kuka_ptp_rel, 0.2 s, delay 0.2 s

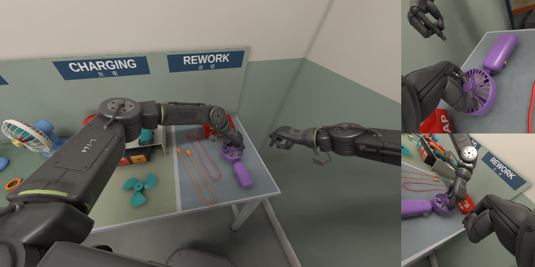R joints 123 56 -146 107 -5 15 95, 522 -187 117, 18 27 -95, 51 79 33, 0, tips 18 37 68, 15 40 104, 5 36 62, -8 33 56, -19 33 50. L joints 86 16 -105 74 117 -43 -44, 537 -52 36, 1 -1 -100, -5 100 -1, 10, tips 15 -23 89, 15 -54 90, 5 -38 52, -9 -36 47, -18 -35 43. Torso joints 659. Base. Camera 129 15 532, 69 13 -71, 19 -98 0

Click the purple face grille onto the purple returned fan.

R: PTP_REL {A1 0.48, A2 0.16, A3 -0.32, A4 0.54, A5 -0.13, A6 -0.28, A7 0.08}
L: PTP_REL {A1 1.34, A2 0.71, A3 0.30, A4 1.62, A5 -0.26, A6 -0.47, A7 1.39}
L: GRIP(9.5)
L: SET_thumb({thumb_x 0.0, thumb_y 8.0, thumb_z 2.1})
L: SET_index({index_x -1.1, index_y -9.0, index_z 3.0})
